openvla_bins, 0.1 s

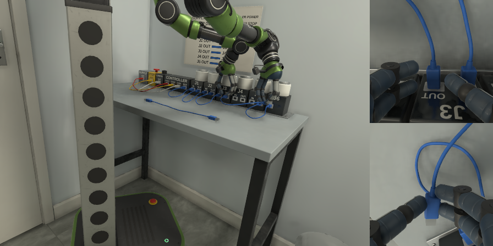R 323 -91 872, -9 94 32, -42 -33 85, 9, tips 0 -13 144, 12 13 146, -12 13 147. L 201 -152 1070, 2 95 30, -71 -20 68, 28, tips 0 23 145, 12 -22 146, -12 -22 146. Base. Camera 1062, 8 -94 -32

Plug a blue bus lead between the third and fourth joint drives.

123 125 134 131 121 126 0 128 128 128 128 128 128 128 128 128 114 124 125 128 120 124 97 128 128 128 128 128 128 128 128 128 128 128 128
